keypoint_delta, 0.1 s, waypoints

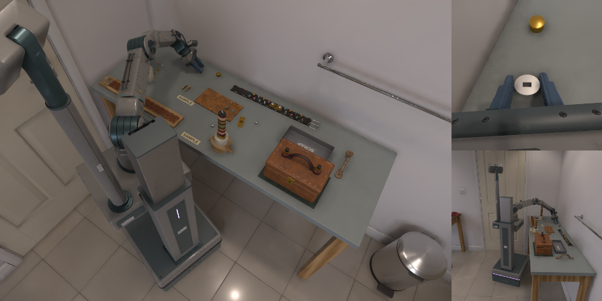R -104 1102 1316, 62 78 -9, -13 0 -99, 39. Base. Camera 1118, 3 82 57, 100 -3 0

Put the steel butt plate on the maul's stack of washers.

R501500500499500493501500508 B500500500
